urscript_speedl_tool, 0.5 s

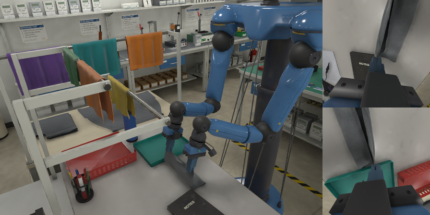R 3 730 982, -22 97 -13, -83 -26 -50, 2. L 95 728 824, -22 97 -13, 83 26 49, 2. Base. Camera 834, -2 45 89, 100 5 0

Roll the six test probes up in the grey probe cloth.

speedl(in_tool([0.000, -0.067, -0.015, -0.16, 0.00, 0.00]), a=5) # right
rq_move(254) # right
speedl(in_tool([0.000, 0.066, -0.015, 0.16, -0.01, -0.01]), a=5) # left
rq_move(241) # left
set_base([0.000, 0.000, 0.000])
